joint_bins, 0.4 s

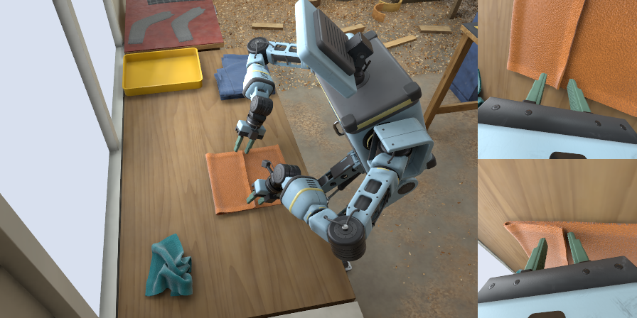R joints 109 43 -97 126 -129 69 -4, 475 -111 35, 42 23 -88, -90 -2 -44, 39. L joints 112 49 -101 128 -130 65 -3, 478 150 34, 44 -20 -87, -89 -2 -45, 40. Torso joints 379. Base. Camera 697 941 1198, -13 -65 -75, -98 20 0

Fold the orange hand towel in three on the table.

131 128 133 126 178 135 117 100 137 126 128 125 183 133 115 99 128 128 128 128
